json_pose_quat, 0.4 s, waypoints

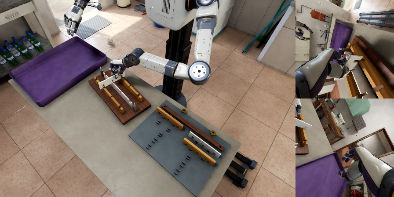R 485 -365 286, 45 -15 -88, 79 53 31, 37, tips 15 21 124, 24 72 125, 6 73 125, -10 40 66, -21 39 60. L 472 -54 120, 50 -12 -86, 20 98 -2, 0, tips 15 -38 124, 23 -54 125, 7 -54 125, -10 -42 56, -22 -41 52. Base. Camera 907 588 905, -44 -40 -80, -66 75 -1
{"right": {"position": [0.485, -0.365, 0.286], "rotation": [0.238, 0.483, 0.841, 0.048], "gripper": 0.037, "thumb": [0.015, 0.021, 0.124], "index": [0.024, 0.072, 0.125], "middle": [0.006, 0.073, 0.125], "ring": [-0.010, 0.040, 0.066], "little": [-0.021, 0.039, 0.060]}, "left": {"position": [0.472, -0.054, 0.120], "rotation": [0.264, 0.092, 0.959, -0.037], "gripper": 0.000, "thumb": [0.015, -0.038, 0.124], "index": [0.023, -0.054, 0.125], "middle": [0.007, -0.054, 0.125], "ring": [-0.010, -0.042, 0.056], "little": [-0.022, -0.041, 0.052]}, "base": [0.000, 0.000, 0.000]}

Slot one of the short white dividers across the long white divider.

{"right": {"position": [0.485, -0.366, 0.287], "thumb": [0.014, 0.021, 0.124], "middle": [0.006, 0.072, 0.125], "little": [-0.021, 0.039, 0.059]}, "left": {"position": [0.472, -0.055, 0.103], "rotation": [0.255, 0.093, 0.962, -0.034], "thumb": [0.017, -0.050, 0.120], "index": [0.022, -0.047, 0.123], "middle": [0.006, -0.047, 0.122], "ring": [-0.011, -0.042, 0.056], "little": [-0.021, -0.040, 0.053]}}
